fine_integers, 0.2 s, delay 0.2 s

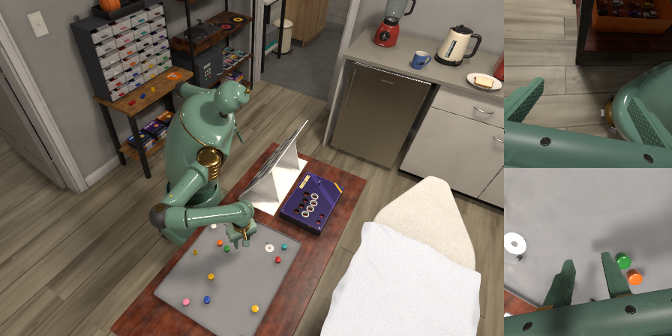R 337 -506 789, 0 -1 -100, -86 -50 0, 35. L 209 352 558, 49 -42 -77, -65 -76 0, 110. Base. Camera 403 -1207 1930, -4 71 -71, 100 8 3
33671,-50580,78920,27181,-15655,87,3518,20942,35220,55844,25802,-9589,9357,11000,0,0,0

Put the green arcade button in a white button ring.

27911,-50439,77671,27154,-15753,-54,3518,20937,35241,55803,25803,-9588,9353,11000,1,10,2
